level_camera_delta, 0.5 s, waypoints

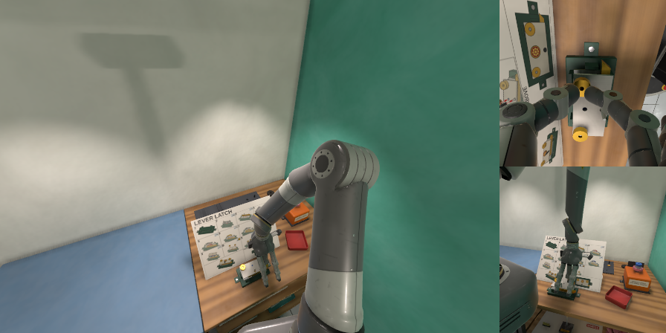R 53 816 428, 0 100 0, 39 0 -92, 5, tips 0 -16 175, 30 116 164, 0 12 176, -30 115 165. Base. Camera 906, 0 56 83, 100 0 0

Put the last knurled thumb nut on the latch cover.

R500500500500494500524t500489501i500508493m500516502r500510492 B500500500
